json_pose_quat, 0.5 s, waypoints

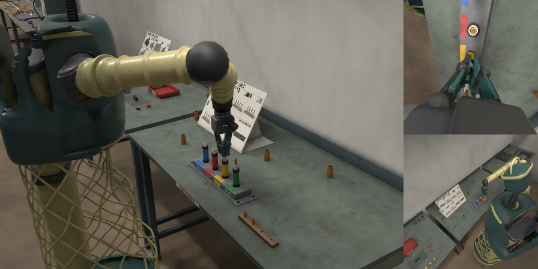R 561 -170 155, -1 0 -100, 99 15 -1, 8. Base. Camera 252 -1682 957, 13 89 -43, 98 -17 -5
{"arm": {"position": [0.561, -0.170, 0.155], "rotation": [0.002, -0.652, -0.758, 0.003], "gripper": 0.008}, "base": [0.000, 0.000, 0.000]}

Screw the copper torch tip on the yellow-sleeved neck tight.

{"arm": {"position": [0.560, -0.170, 0.155], "gripper": 0.023}}
